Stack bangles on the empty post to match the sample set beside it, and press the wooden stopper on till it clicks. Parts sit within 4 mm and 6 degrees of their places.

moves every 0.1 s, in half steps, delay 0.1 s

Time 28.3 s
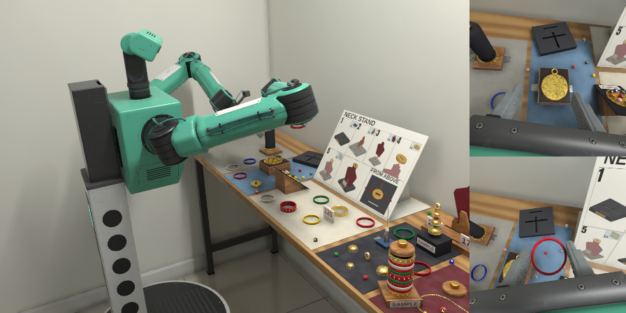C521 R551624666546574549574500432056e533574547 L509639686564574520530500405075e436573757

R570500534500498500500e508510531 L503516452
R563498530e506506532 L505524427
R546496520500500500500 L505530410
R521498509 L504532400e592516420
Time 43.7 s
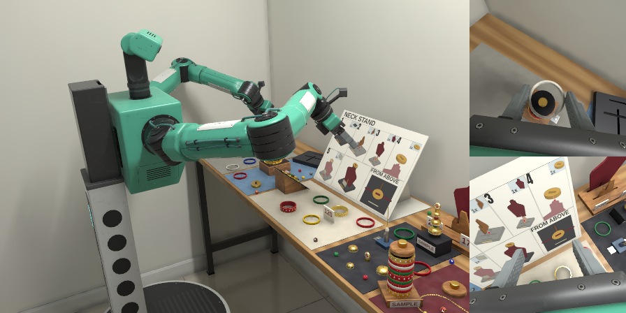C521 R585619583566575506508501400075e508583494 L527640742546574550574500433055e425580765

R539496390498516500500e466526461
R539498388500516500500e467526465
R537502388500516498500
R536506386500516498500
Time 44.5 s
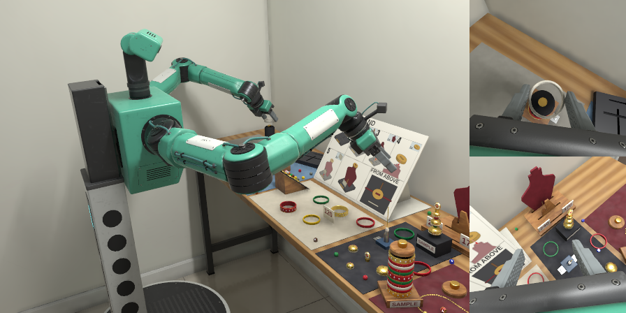C521 R601623536566575491485501401075e494595480 L527640742546574550574500433055e425580765

R513520437500510498500
R503504479
R498496500
hold
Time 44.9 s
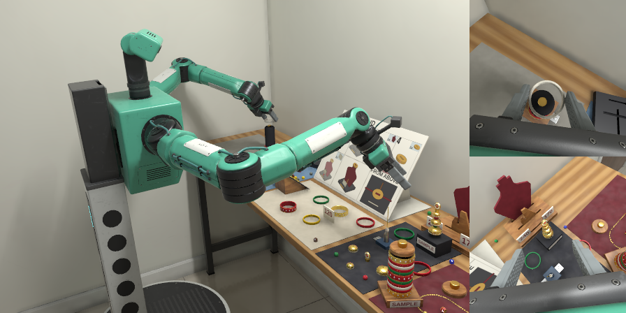C521 R604627525565575487479501402075e492597479 L527640742546574550574500433055e425580765

hold
hold
R497498503
R495496505 L497500503
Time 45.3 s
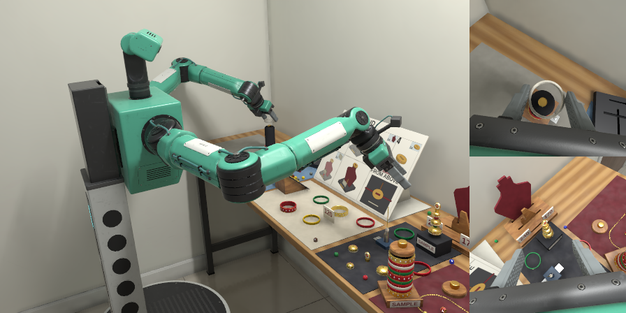C521 R604627525565574487479501402075e492597479 L527640742546574550574500433055e425580765

R497496505
hold
hold
hold
R507522461500506500500
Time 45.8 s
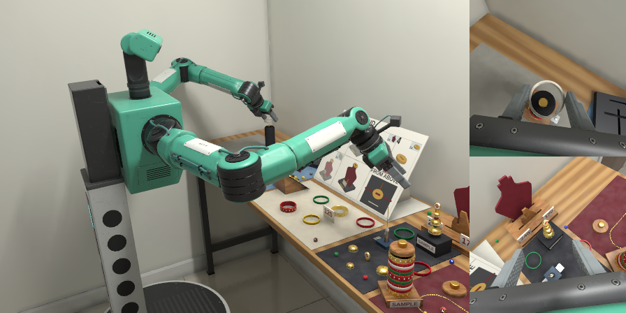C521 R604627525565574487479501402075e493597479 L527641742546574550574500433055e425580765

R516548422500512500500
R516568406500514500500
R514578414500512500500
R510588430500512500500
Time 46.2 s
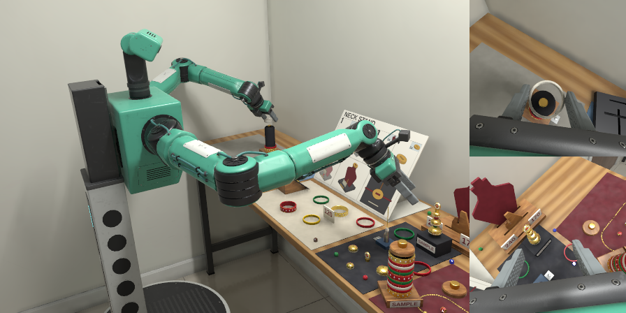C521 R607638510564575482472501404075e489600477 L527640742546574550574500433055e425580765

R507594445500512498500
R503602460498512499500
R499602471498510500500
R498586484
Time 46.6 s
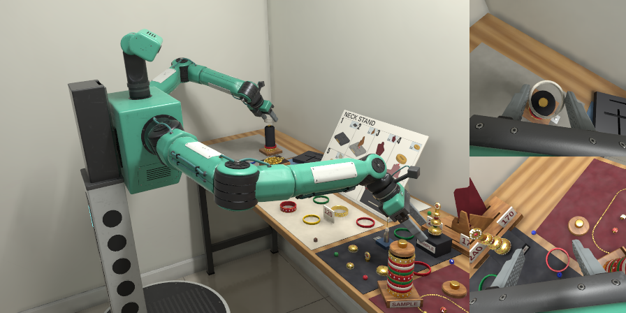C521 R609659500562575476464500407075e491601478 L526640742546574550574500433055e424580765

R499562494
R496532501
hold
hold
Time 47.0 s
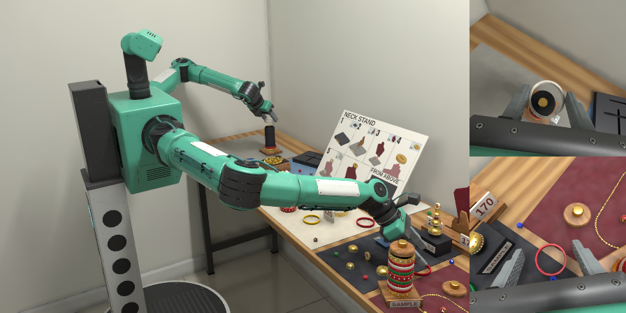C521 R609671498562575475463500407075e493602479 L527641742546574550574500433055e424580765

R498496500
hold
R498502500 L494500501
R498504500500500498500 L492504502500500502500
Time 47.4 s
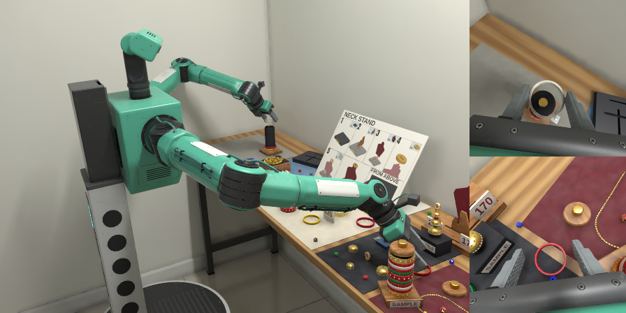C521 R609671498562575475463500407075e493602479 L526641742546574550574500433055e424580765

R496506501 L492508502
R497508503 L494512501
R499510502 L494520501
R498510500 L496530501
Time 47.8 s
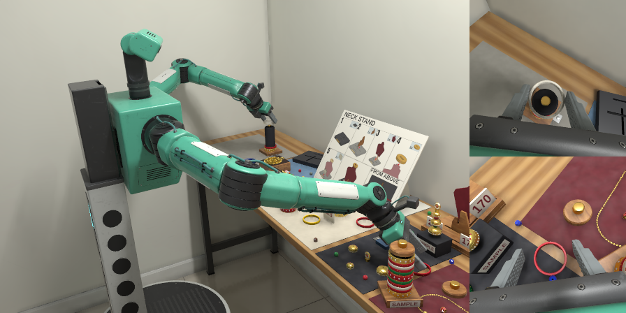C521 R609674498562574475463500407075e493602479 L525643742545574550574501433055e424581766

R496512501 L498538500
R497512503 L498542499
R499510502 L496546501
R498508500 L496552501e516522496
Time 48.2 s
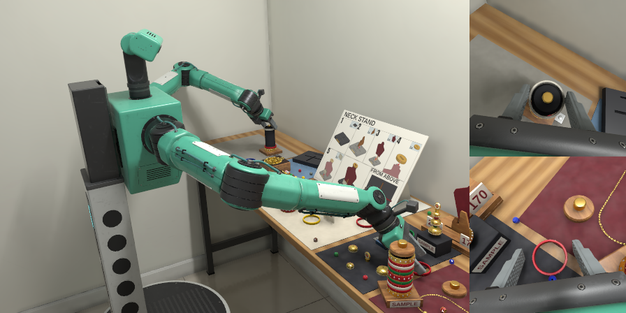C521 R609677498562574475463500407075e494602480 L525652742545574550574501433055e426586766

R496508501 L496558501e516524496
R496506501 L496560501e516526496
R498504500 L496554501
R498500500 L496548501
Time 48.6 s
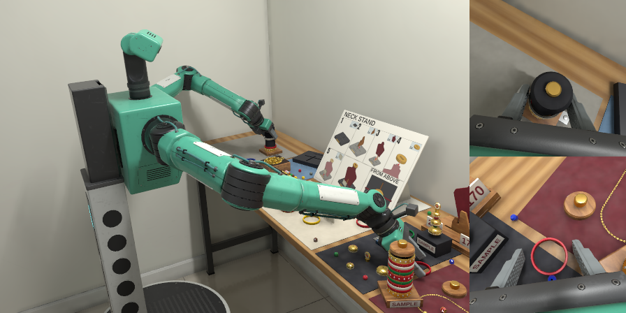C521 R609679498562574475463500407075e495603480 L526664742545574550574500433055e428591765

R498500500 L496536501
L496524501
hold
L496504501
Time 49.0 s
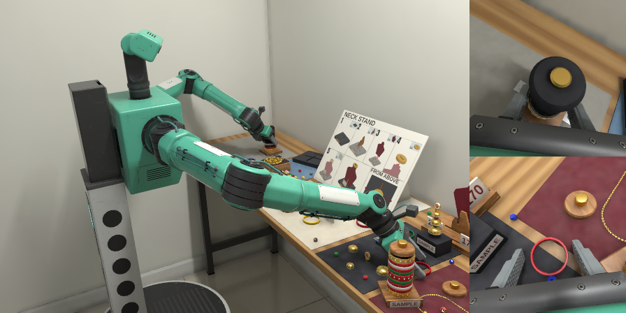C521 R609679498562574475463500407075e495603480 L525670742545574550574500433055e429594765

hold
R496496501500502498480
hold
hold
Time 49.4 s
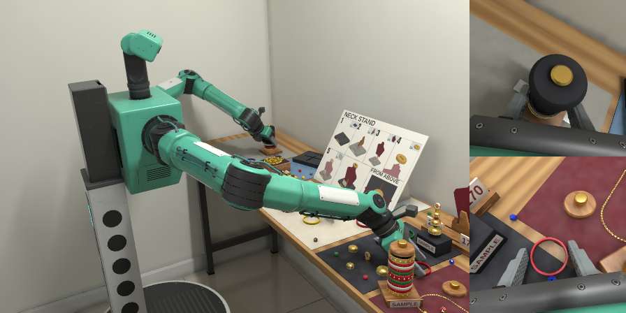C521 R609679498562574474462500408057e495603480 L525670742545574550574500433055e429594765

R498498500
L499498502500500500520
hold
hold
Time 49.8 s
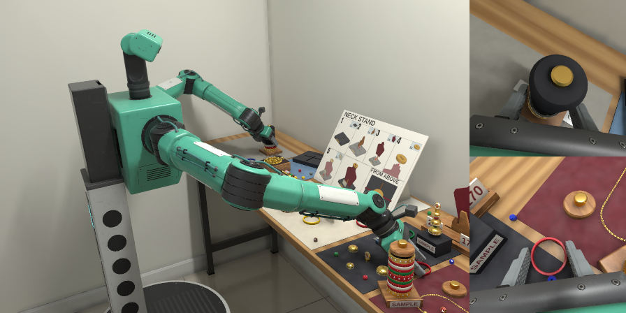C521 R609679498563574474462500408055e495603480 L525670742545574550574500433075e429594765

hold
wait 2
R499468502 L498472500
R497436505 L498444500
R494404510500496500500 L498414500500502498500e486456501
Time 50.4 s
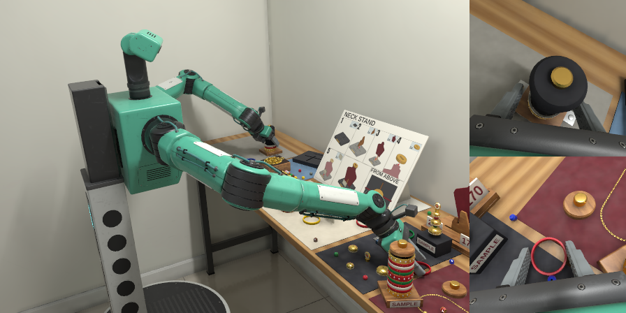C521 R610675498562574474462500408055e493602479 L526667742545574550574500433075e428592766

R492392516500494500500 L500400500500504498500e484446500
R491384529500492500500 L506388501500508500500
R488388542500490500500 L511388502498512500500
R482394554500488500500 L515390503498516500500
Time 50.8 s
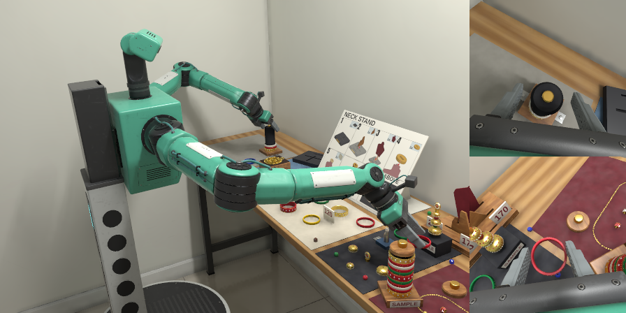C521 R608654503563574477466500406055e489601476 L526646742547574548571500430075e423582766

R477400567500486500500 L517390502500516500500e483456496
R473410576500486500500 L523392503500516500500e490456492
R471418585500486500500 L529390501500518498500e497458488
R468426590500488500500 L536396504500518498500
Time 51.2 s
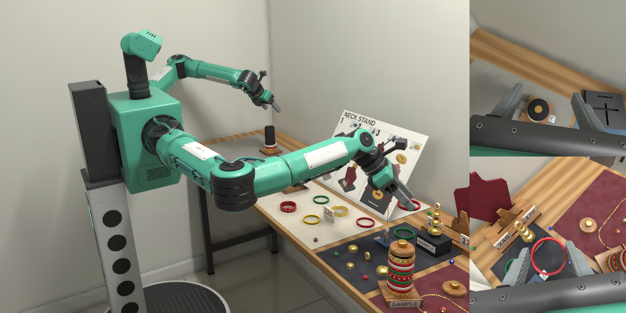C521 R603634517565574484476500403055e489600476 L531624742552575541562500422075e420573765

R466434597500486500500 L543400506500518500500
R465444601500486500500 L556406509500518500500
R464450606500486500500e533474525 L566412509500516500500
R464456606500486502500e535468526 L574422509500516498500
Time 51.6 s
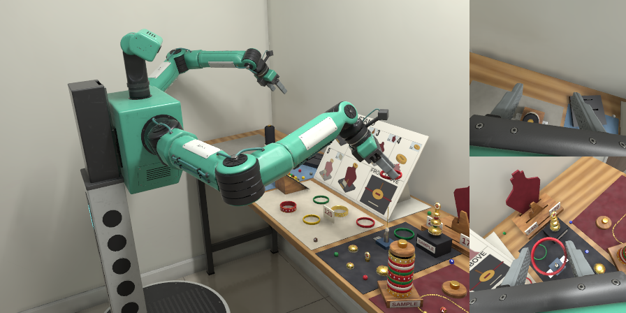C521 R596621537567574490485500401055e494596480 L542603743557575534551500414075e425567761

R462458608500484500500e536466528 L579426510501516498500
R461466608500484500500 L577428512501514498500
R459470611500484500500 L570428510501514498500
R459476611502484501500 L551436508500510498500
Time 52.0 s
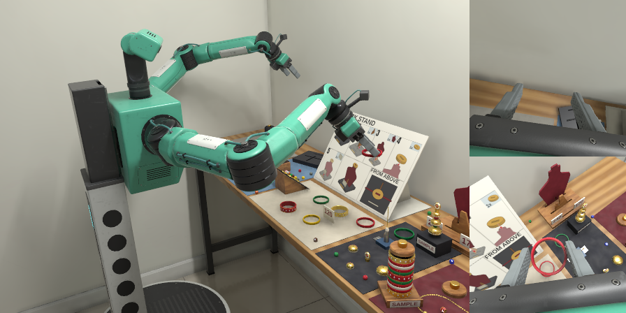C521 R589614560567574497496500400055e502590486 L558588745561574528542500409075e437564753

R460478613502484500500 L530450505500508500500
R458480613500484500500e545464551 L511470503
R456482616500484500500e547460558
R456486616500484500500e546462563 L497498503
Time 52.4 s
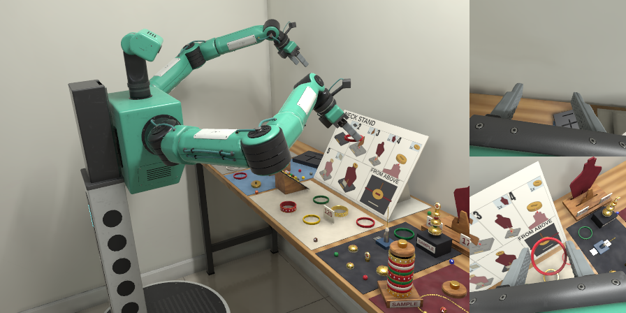C521 R581610583567574505508500400055e511583496 L565579746562575524537500407075e441562749

R458490615500482500500e546464569
R458492615500482500500
R458494615500484500500
R458498613500484500500
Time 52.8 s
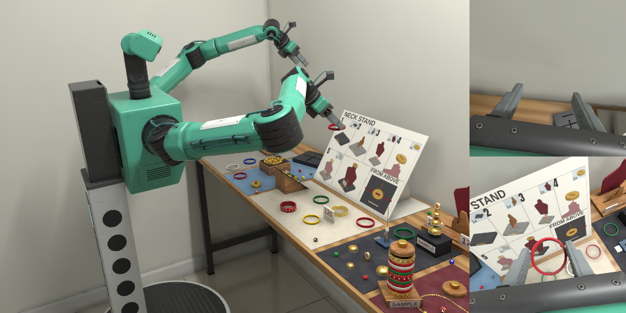C521 R572608607566574513520500402055e520576511 L565579746562575525537500407075e441562749

R458500613502484500500e538476581
R458502613502482501500e533474587
R458502613500482500500e531476595
R458504613500484500500e529484596
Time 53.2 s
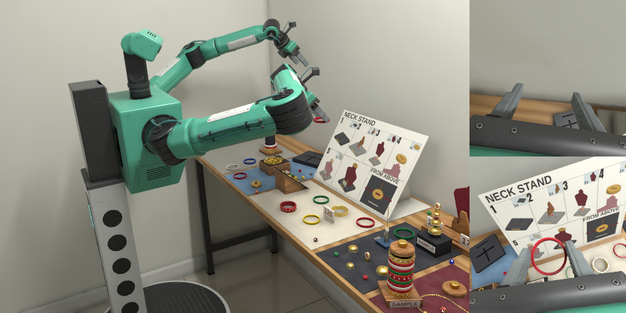C521 R564609631563574521531500405055e527571529 L564579746562575525537500407075e441562749

R458506613502484500500e526490599
R458508613502484500500e522492598
R457510611500484500500e516494601
R457512611500484500500e512498600
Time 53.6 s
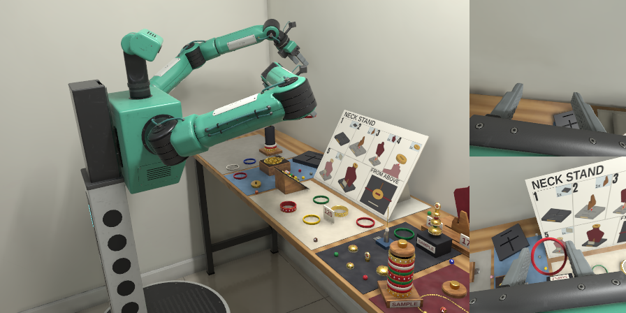C521 R556610655561574528542500409055e532568549 L564580746562575525537500407075e441562749

R457514611500482500500e509504603
R459514611502484500500e504504600
R459516609502484500500
R458520607500484500500
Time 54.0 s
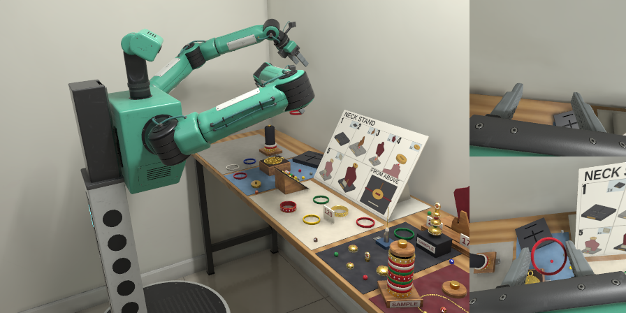C521 R547614678557574535552500414055e532568571 L564580746562575525537500407075e441562749

R461520600500486500500
R474512564502492500500
R489502521
R499496496
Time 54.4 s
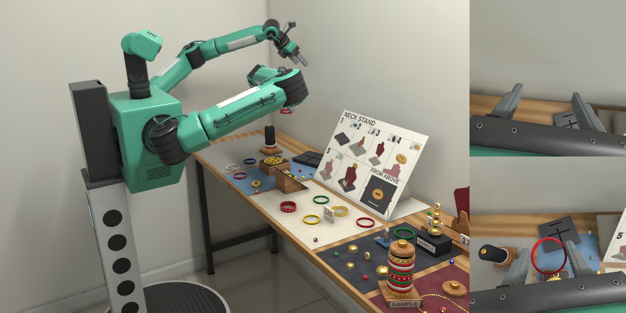C521 R541618696554575539558500419055e531571584 L564580747562575524537500407075e441562749

hold
hold
hold
hold
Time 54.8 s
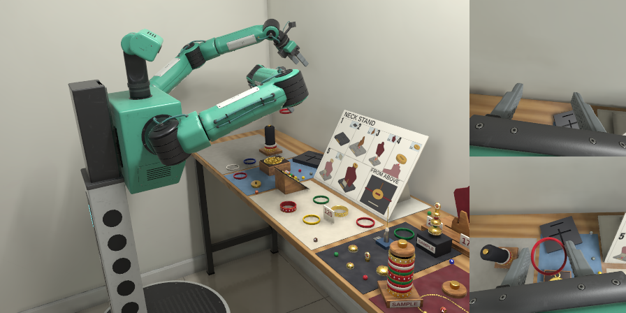C521 R541617695554574539558500419055e531571583 L564579746562575525537500407075e441562749

R501498496
hold
hold
hold
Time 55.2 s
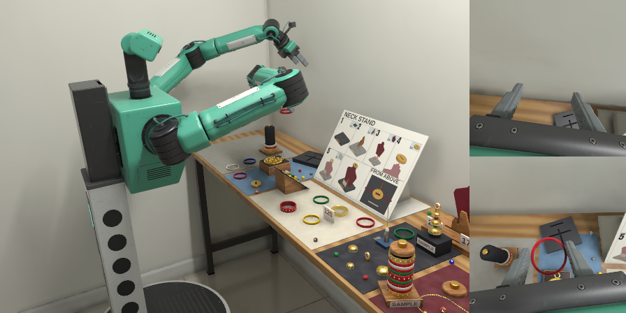C521 R541617695554574539558500419055e531571583 L564580746562575525537500407075e441562749

R481510542500494500500
R466522587500488500500e483514580
R457530611500486500500 L498498500
R459530609500486498500
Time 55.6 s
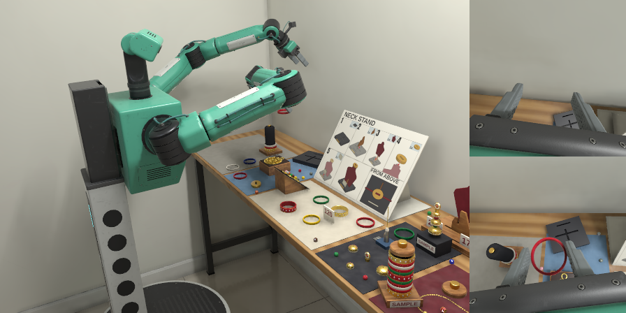C521 R537621707552575542563500422055e528573596 L564579746562575525537500407075e441562749

R458534605502486500500
R459538601502486500500
R462544598502488500500
R465550591502488500500
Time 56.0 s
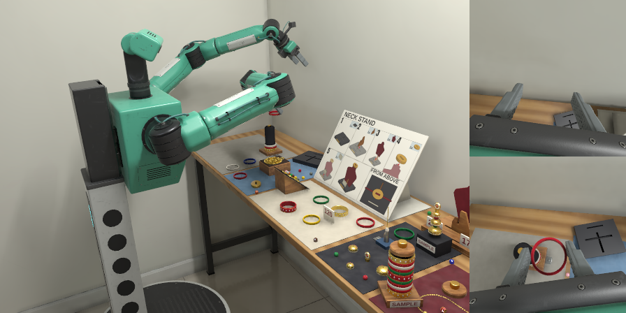C521 R529629729548575546570500428055e521580615 L564579746562575525537500407075e441562749

R472550571502490500500
R482542544502492500500
R492524518
hold
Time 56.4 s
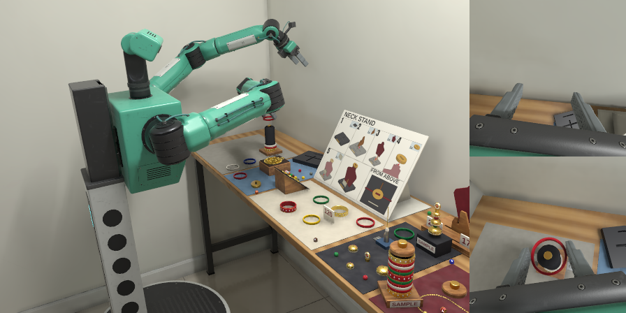C521 R524639742545575550574500433055e516587624 L564580747562575524537500407075e441562749

hold
hold
hold
hold
L499498496
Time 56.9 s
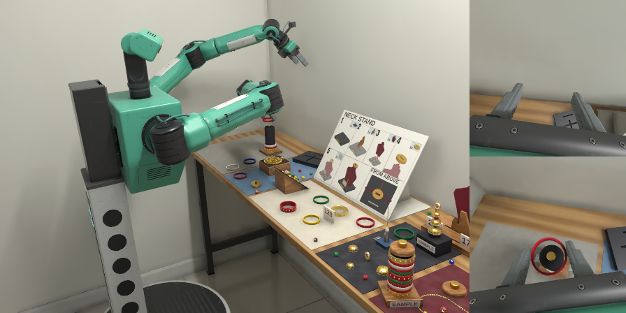C521 R524639743545574550574501433055e516588624 L564579746562575525537500407075e441562749

L499498494
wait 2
L499496496
hold
R500502498
R502510500500500498500
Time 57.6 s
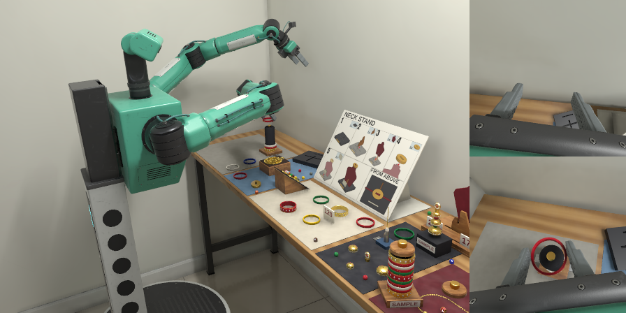C521 R524639743545574550574501433055e516588624 L564579746562575525537500407075e441562749

R504520501e494508510
R502524500
R500528498500500500500
R499536496
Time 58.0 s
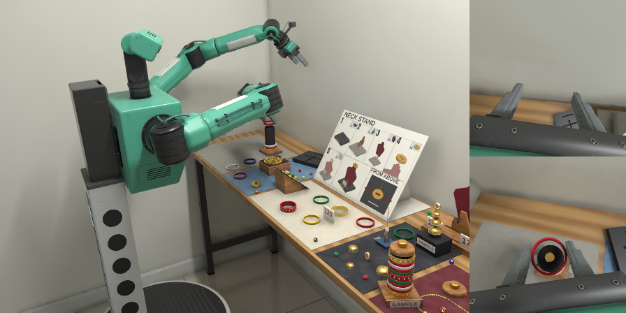C521 R525645743545574550574500433055e516589625 L564579746562575525537500407075e441562749

R499542496
R497548497
R497554497
R499556496
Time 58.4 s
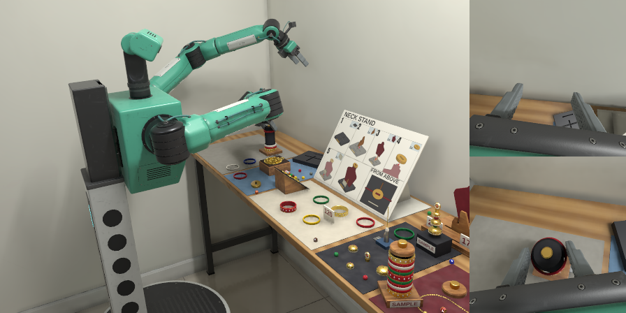C521 R525655743545574549574500433055e516595626 L564579746562575525537500407075e441562749

R500554498
R499548496
R499536496
R499526496
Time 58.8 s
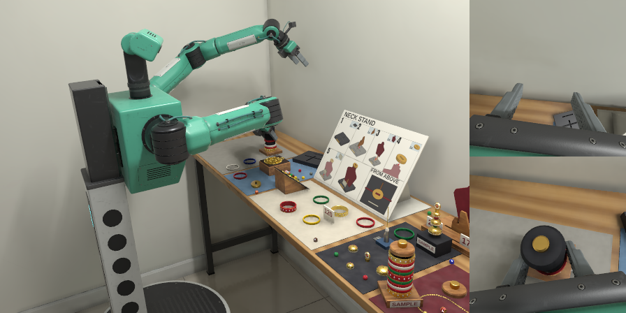C521 R525666743545574549574500433055e515602627 L564579746562575525537500407075e441562749

R500516498500500500520
hold
hold
hold
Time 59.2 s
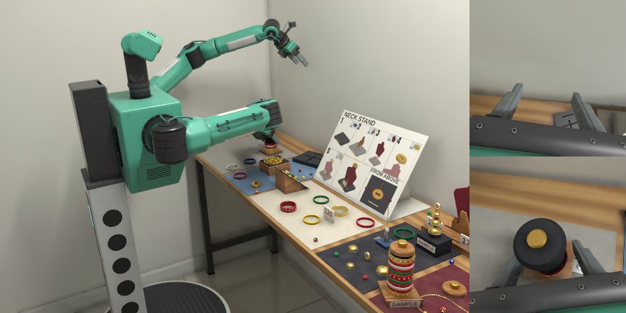C521 R525668743545574549574500433075e515603627 L564579746562575525537500407075e441562749

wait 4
R497496497
hold
hold
hold
R488486474
